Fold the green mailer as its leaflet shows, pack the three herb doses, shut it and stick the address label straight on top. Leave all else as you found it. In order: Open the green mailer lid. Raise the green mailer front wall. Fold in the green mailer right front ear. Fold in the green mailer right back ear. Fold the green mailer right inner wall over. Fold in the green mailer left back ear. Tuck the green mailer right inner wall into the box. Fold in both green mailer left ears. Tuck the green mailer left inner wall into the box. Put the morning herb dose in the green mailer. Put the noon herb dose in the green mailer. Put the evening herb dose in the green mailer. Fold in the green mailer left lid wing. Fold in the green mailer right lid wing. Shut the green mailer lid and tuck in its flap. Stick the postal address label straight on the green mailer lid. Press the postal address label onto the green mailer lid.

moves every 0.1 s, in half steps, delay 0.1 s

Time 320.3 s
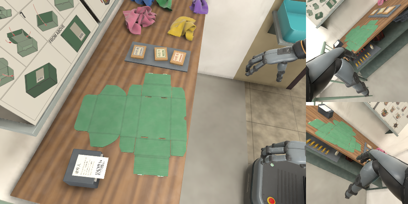C556 R613646383501600500406501535096t517487622i529606624m506607625r482607621e699633431 L607656301501600500594499465096t517513622i529394623m506393625r482393621e667678254

hold
R500496500 L500496500
R500484500e500484500 L500484500e500484500
R500468500e500468500 L500468500e503466500
R501456498e500456500 L500456500e500456500
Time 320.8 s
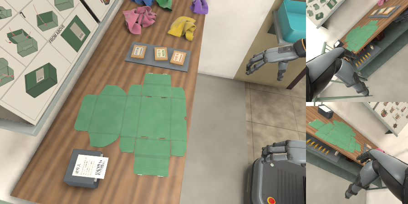C556 R612642383501600500406501535096t517487622i529606624m506607625r482607621e699629431 L607652301501600500594499465096t517513622i529394623m506393625r482393621e667674254

R501448498e497454500 L501448498e492454504
R500450500e497456500 L500450500e492456504
R500454500e498458499 L500456500e496458502
R500462500e500460500 L500462500e501460498
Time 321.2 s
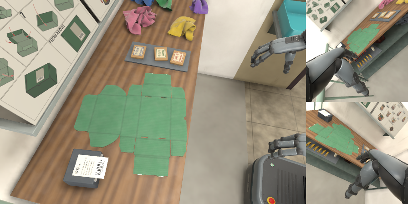C556 R613631383501600500406501535096t517487622i529606624m506607625r482607621e698620431 L607641301501600500594499465096t517513622i529394623m506393625r482393621e665664255

R500460500e500460500 L500458500e500460500
R500460500e500460500 L501460498e500460500
R500460500e500460500 L500462500e503462500
R500468500e504464501 L500470500e509462494
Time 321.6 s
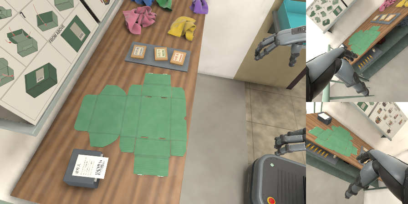C556 R613622383501600500406501535096t517487622i529606624m506607625r482607621e698611431 L607632301501600500594499465096t517513622i529394623m506393625r482393621e665655255

R500484500e504476501 L500484500e513474492
hold
hold
hold
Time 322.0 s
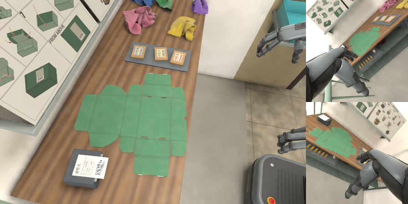C556 R613621383501600500406501535096t517487622i529606623m506607625r482607621e699608431 L607630301501600500594499465096t517513622i529394623m506393625r482393621e667652254

hold
hold
B502500499
B508500495
